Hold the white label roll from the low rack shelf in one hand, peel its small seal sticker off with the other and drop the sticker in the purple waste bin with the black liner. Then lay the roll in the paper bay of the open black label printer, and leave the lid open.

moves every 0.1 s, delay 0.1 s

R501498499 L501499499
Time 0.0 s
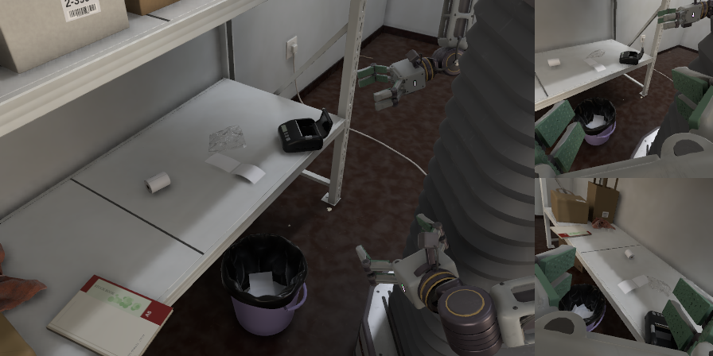C540 R566651516405527483482500598112e629539555 L555656387481532593589467530112e657592333

R501500499 L501500499
R501503499e500505500 L501503499e500505500
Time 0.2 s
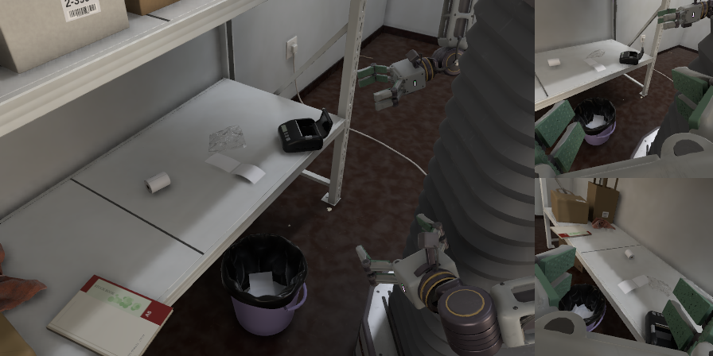C540 R566651516405527483482500598112e629540555 L555656387481532593589467530112e657592333

R500507499e500509500 L500508500e500510500
R500512500e500514500 L501513500e500515500
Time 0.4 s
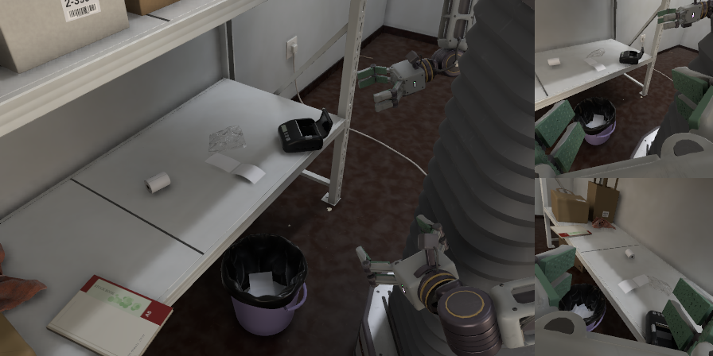C540 R566653516405527483482500598112e629542555 L555658387481532593589467530112e657594333

R501516500e499517500 L501516499e500518500
R501520499e500522500 L501520499e500521500
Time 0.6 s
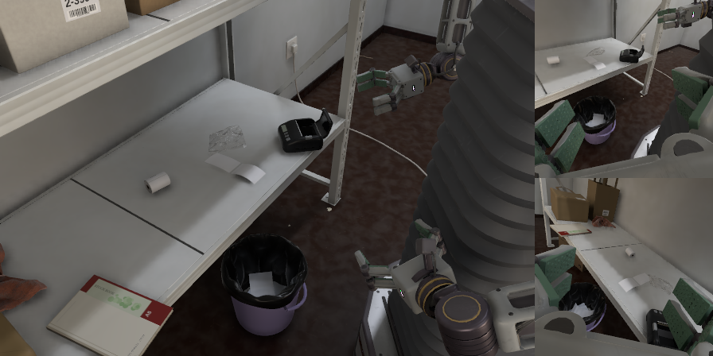C540 R566656516405527483482500598112e629545555 L555662387481532593589467530112e657598333

R501523499e501525499 L500524499e498523501
R501524499e501525499 L501524500e498523501
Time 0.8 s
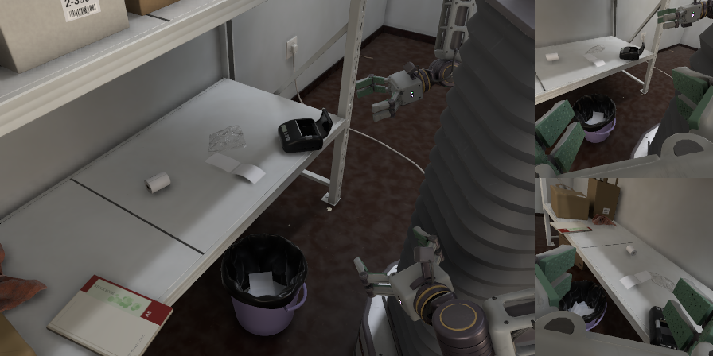C540 R566662516405527483482500598112e630550555 L555667387481532593589467530112e656602333

R501522499e500524499 L501523499e499522500
R501520499e500522500 L501521500e500522500
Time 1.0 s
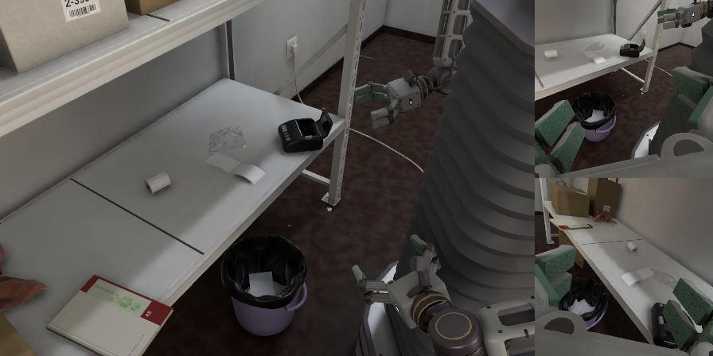C540 R566667516405526483482500598112e630556555 L555672387481532593589467530112e656607334

R501519500e500521500 L500520499e500522500
R500520500e500521500 L501520499e500522500
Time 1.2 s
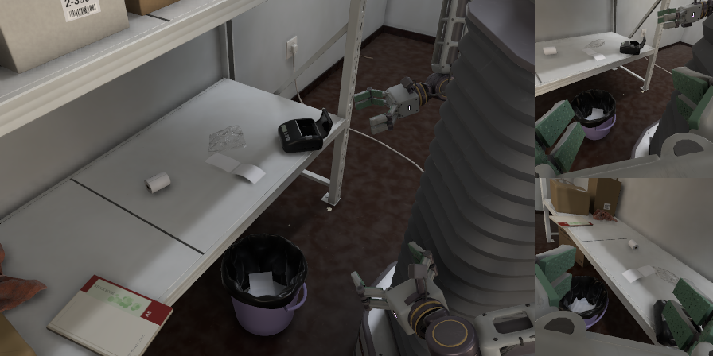C540 R566672516405527483482500598112e630560555 L555677387481532593589467530112e656612334

R500520500e500522500 L501520499e500521500
R501519499e500521500 L501519500e500521500
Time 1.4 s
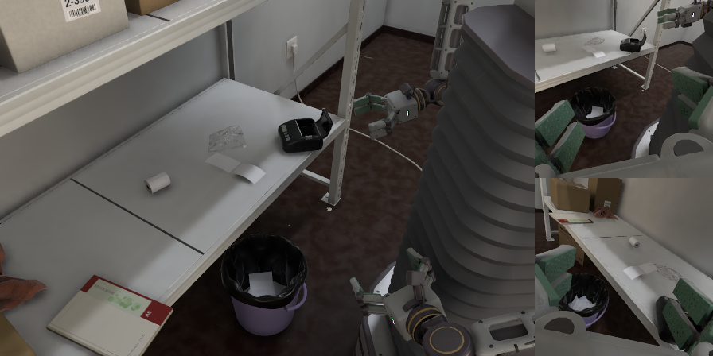C540 R566676516405527483482500598112e630565555 L555682387481532593589467530112e656616334

R501519499e500521500 L500520500e500521500
R501519499e499521500 L501520499e500521500
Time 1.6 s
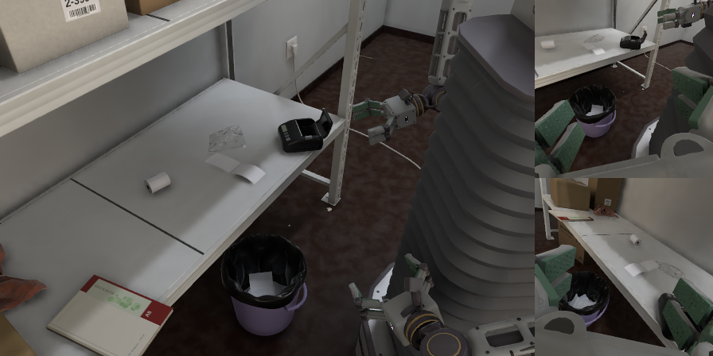C540 R566681516405527483482500598112e630569555 L555686387481532593589467530112e656621334

R501518499e499520500 L501519499e501521500
R500519500e500521500 L501519499e500521500
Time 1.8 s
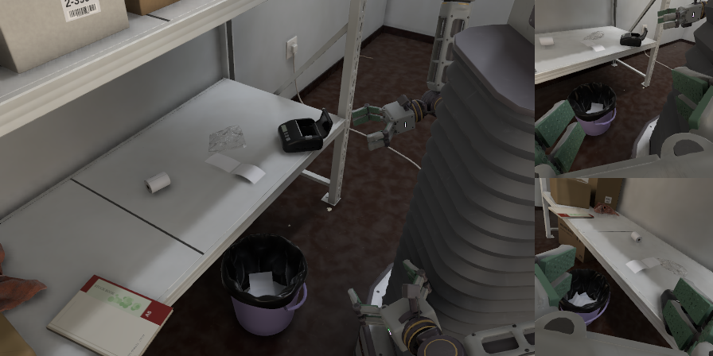C540 R566685516405526483482500598112e630574555 L555690387481532593589467530112e656625334

R501519500e500521500 L500519500e500521500
R501520499e500522500 L500520500e499521500
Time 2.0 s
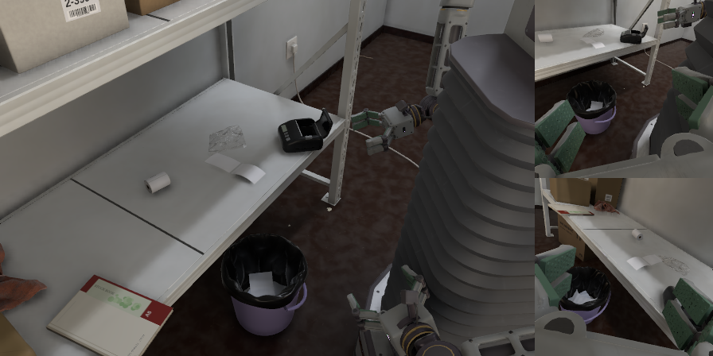C540 R566689516405527483482500598112e630578555 L555695387481532593589467530112e656630334

R501519499e500521500 L500519499e500521500
R500520499e500522500 L501520499e500521500
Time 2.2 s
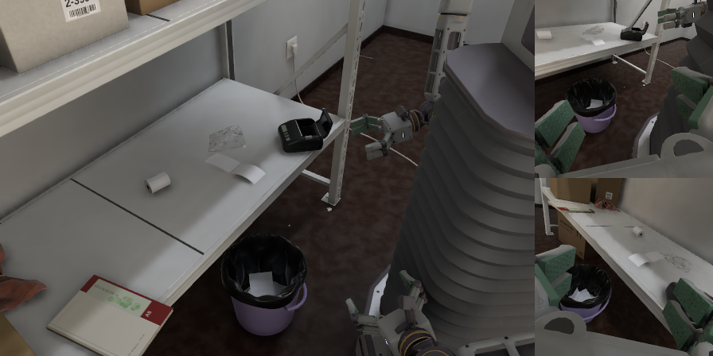C540 R566694516405527483482500598112e630583555 L555699387481532593589467530112e656634334

R500518500e500520500 L501519499e501521500
R500518500e500520500 L501519500e500521500
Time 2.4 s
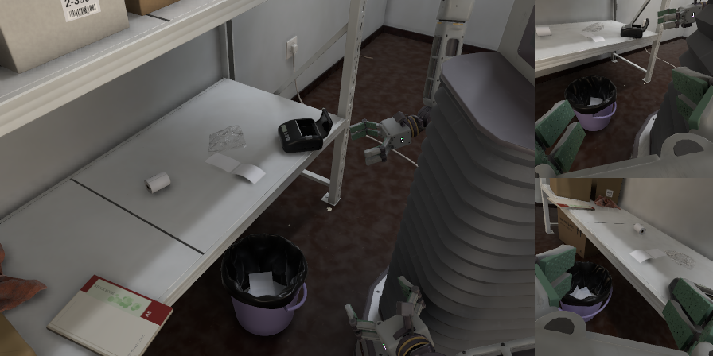C540 R566698516405526483482500598112e630587555 L555704387481532593589467530112e656638334

R501519500e500520500 L501520500e500521500
R501520499e500522500 L501521500e499521500
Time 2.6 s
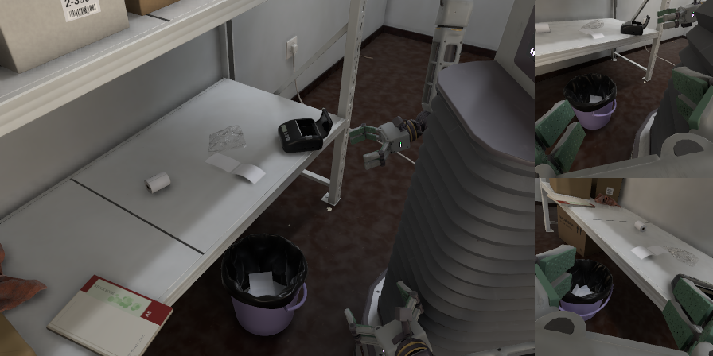C540 R566703516405527483482500598112e630591555 L555708387481532593589467530112e656643334

R501519499e500521500 L500519499e500521500
R501520499e500522500 L500520499e500522500
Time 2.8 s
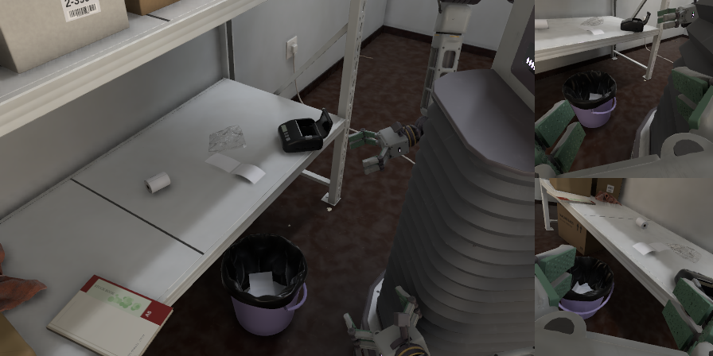C540 R566707516405527483482500598112e630596555 L555712387481532593589467530112e656647333

R500520500e500522500 L500521499e500522500
R500520500e500522500 L501521500e500522500
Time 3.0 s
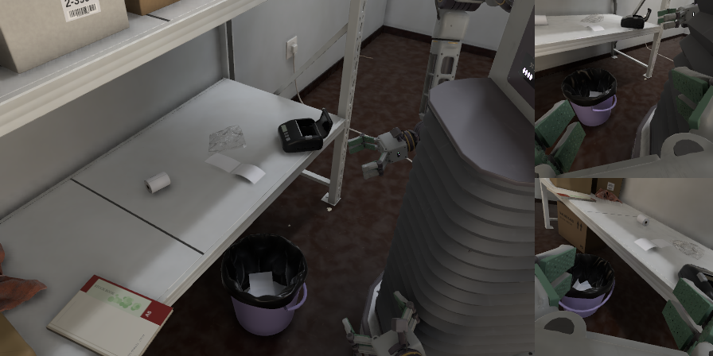C540 R566712516405527483482500598112e630600555 L555717387481532593589467530112e656652333

R501519499e500521500 L501519500e501521500
R501517499e499519501 L501517500e502521500
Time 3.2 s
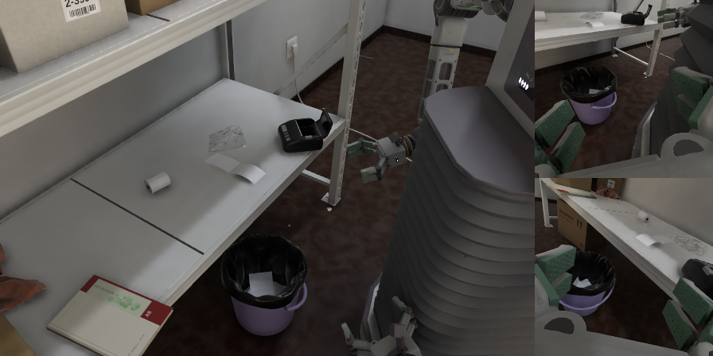C540 R566716516405527483482500598112e630605555 L555722387481532593589467530112e656656333

R501513500e498515502 L500513499e502520499
R500508500e499511502 L500509499e501514499
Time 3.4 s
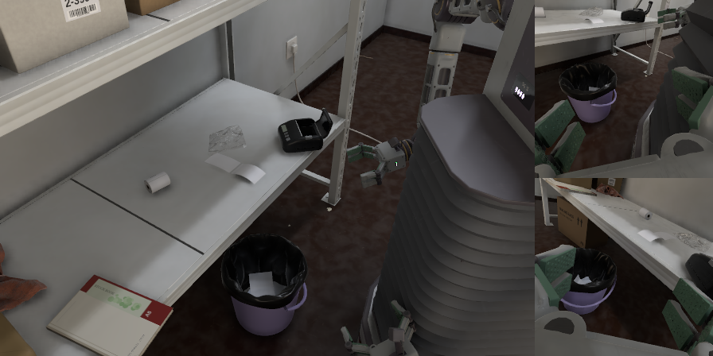C540 R566719516405527483482500598112e629608555 L555725387481532593589467530112e657661333

R500503499 L500504499
hold
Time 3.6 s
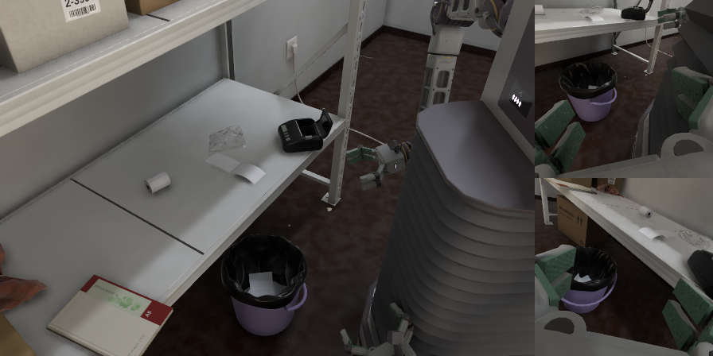C540 R566720516405527483482500598112e629609555 L555726387481532593589467530112e657662333

hold
L501500500
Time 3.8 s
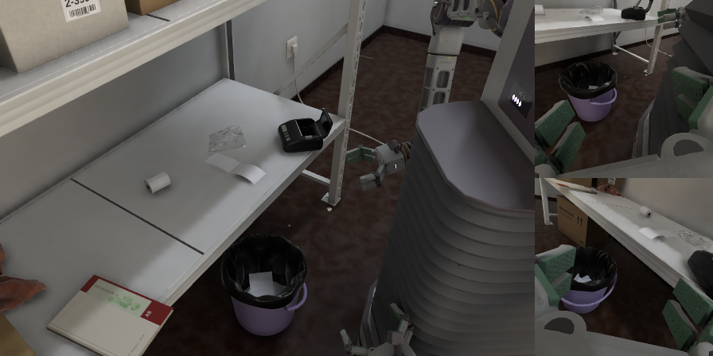C540 R566720516405527483482500598112e629609555 L555726387481532593589467530112e657662333

hold
hold
R494497499500501499500
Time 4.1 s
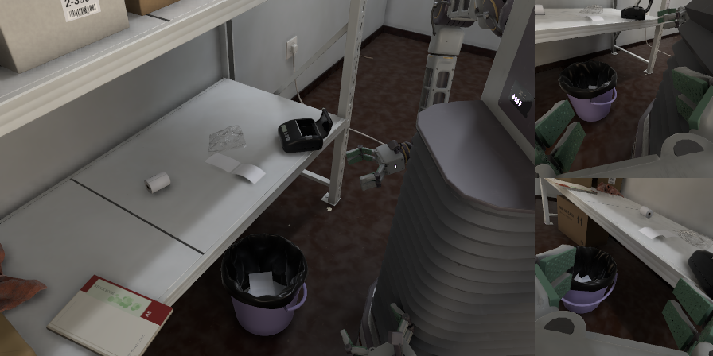C540 R566720516405527483482500598112e629609555 L555726387481532593589467530112e657662333

R485493497499503498500
R471488495499505497500
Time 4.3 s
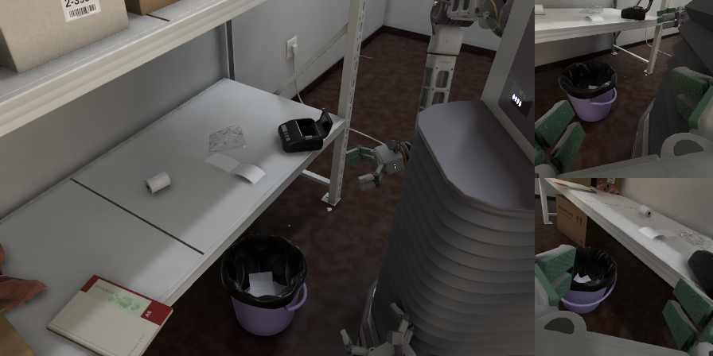C540 R563719515405528484484501599112e629608556 L555726387481532593589467530112e657662333

R460484494499507495483
R452481493498508494500
